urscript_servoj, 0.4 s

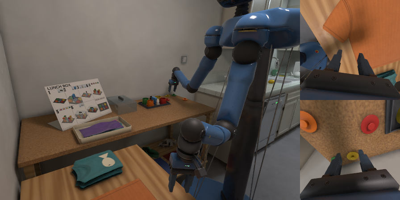R joints 70 28 87 1 -100 -2, 276 -746 90, 10 -24 -96, 93 38 0, 50. L joints 46 15 102 5 -111 -128, 404 529 49, 12 1 -99, 99 10 12, 47. Torso joints 690. Base. Camera 516 1020 516, -1 -96 -29, -100 0 2
servoj([1.2224, 0.4919, 1.5248, 0.0145, -1.7479, -0.0332]) # right
rq_move(119) # right
servoj([0.8092, 0.2578, 1.7739, 0.0869, -1.9354, -2.2424]) # left
rq_move(127) # left
set_torso([0.690])
set_base([0.000, 0.000, 0.0000])

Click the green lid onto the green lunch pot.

servoj([1.3038, 0.6731, 1.1691, 0.0082, -1.5962, -0.0166]) # right
rq_move(135) # right
set_base([0.000, 0.000, -0.0001])
